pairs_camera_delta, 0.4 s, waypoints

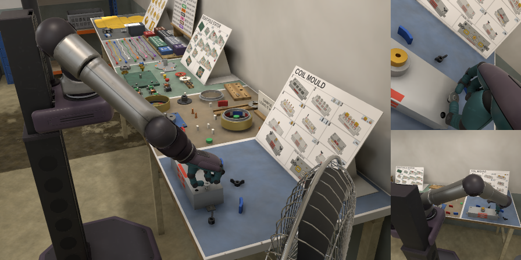R 34 155 1087, 7 88 48, 94 -21 25, 7, tips 17 30 107, 18 61 108, 6 44 64, -10 42 57, -22 41 52. Base. Camera 706, -4 -89 -46

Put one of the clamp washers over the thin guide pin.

position x=+0 y=+10 z=+6 grip=-7 thumb thumb_x=-1 thumb_y=+2 thumb_z=-2 index index_x=+1 index_y=-7 index_z=-4 middle middle_x=+0 middle_y=+0 middle_z=+0 ring ring_x=+0 ring_y=-1 ring_z=+0 little little_x=+1 little_y=-1 little_z=+1 | base forward=+0 left=+0 turn_left=+0.0
